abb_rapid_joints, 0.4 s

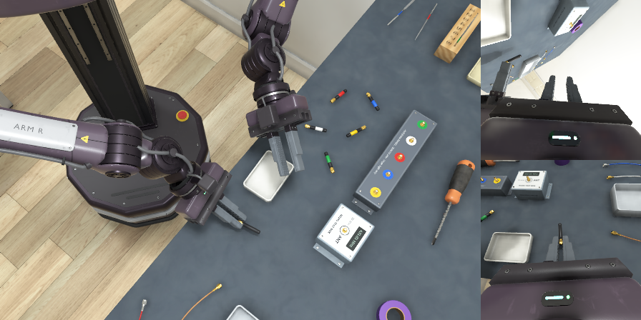R joints 73 -9 -114 67 -17 -26 -76, 512 268 40, 48 56 -67, 76 -65 0, 7. L joints 57 90 -121 121 54 -21 24, 467 378 145, 97 2 -26, 15 75 64, 22. Torso joints 753. Camera 736 222 869, -38 9 -92, 22 98 0
T_ROB_R: MoveAbsJ [72.6,-9.4,-113.9,66.7,-17.2,-26.4,-76.1], vmax, fine, tool0;
T_ROB_R: g_MoveTo 7.1;
T_ROB_L: MoveAbsJ [57.4,90.0,-121.0,121.3,53.8,-21.2,24.0], vmax, fine, tool0;
T_ROB_L: g_MoveTo 21.8;
Set_torso [752.9];

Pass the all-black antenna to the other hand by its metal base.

T_ROB_R: MoveAbsJ [73.4,-8.9,-113.2,68.0,-18.1,-26.9,-75.6], vmax, fine, tool0;
T_ROB_R: g_MoveTo 0.0;
T_ROB_L: MoveAbsJ [57.9,91.1,-120.3,121.1,50.7,-18.9,25.8], vmax, fine, tool0;
